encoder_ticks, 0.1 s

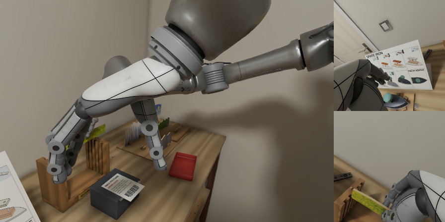R joints 46 46 -43 79 32 -72 75, 788 -383 222, 5 13 -99, 82 -57 -3, 0, tips 18 44 133, 25 60 133, 6 60 131, -11 66 131. L joints 107 34 -102 86 -105 59 -97, 675 -16 370, 0 0 -100, -100 0 0, 104, tips 9 10 133, 25 -112 135, 6 -113 135, -11 -113 131. Torso joints 897. Base. Camera 662 222 534, -20 -92 -35, -98 18 9
2568,2571,1556,2949,2412,1233,2897,0,18,44,133,25,60,133,6,60,131,-11,66,131,3271,2441,892,3025,850,2715,940,104,9,10,133,25,-112,135,6,-113,135,-11,-113,131,897,0,0,2048

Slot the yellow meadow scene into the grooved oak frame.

2573,2550,1548,2921,2399,1254,2896,0,19,54,130,25,55,131,6,55,130,-11,66,131,3272,2440,892,3026,850,2716,941,104,9,10,133,25,-112,135,6,-113,135,-11,-113,131,897,0,0,2048
